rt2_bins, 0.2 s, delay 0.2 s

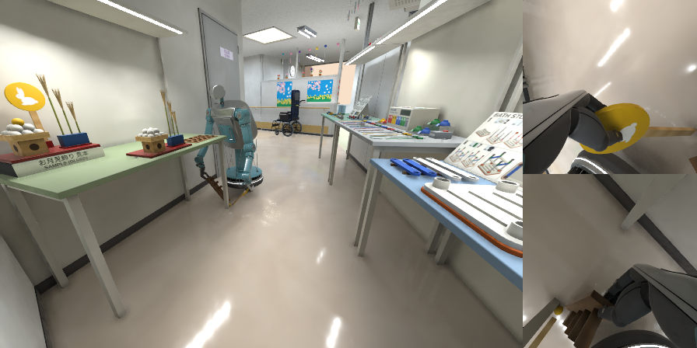R 406 -97 271, -29 75 -59, 17 -57 -80, 7, tips 14 32 124, 19 53 125, 4 55 125. L 260 331 215, -19 -76 -62, 54 -61 58, 3, tips 17 -34 124, 25 -51 125, 4 -54 125. Base. Camera 1408 1541 1036, -70 -62 -37, -66 75 -1

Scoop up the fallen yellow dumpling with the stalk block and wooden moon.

0 129 131 124 130 126 128 255 128 128 128 128 128 128 128 128 128 130 126 123 128 128 128 255 128 128 128 128 128 128 128 128 128 128 128 128
